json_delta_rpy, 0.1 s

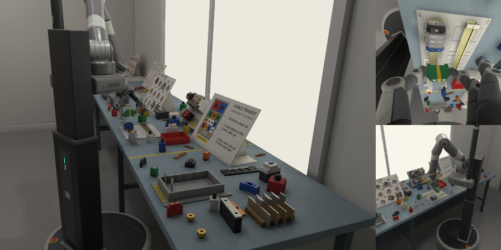R 311 96 124, -3 -36 -93, 91 -39 12, 49, tips 0 -38 175, 30 95 176, 0 35 177, -30 94 176. Base. Camera -832 -1390 608, 72 64 -29, 67 -74 3

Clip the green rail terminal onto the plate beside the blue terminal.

{"arm": {"position": {"x": -0.1, "y": 2.0, "z": -6.9}, "grip": 0.22}}
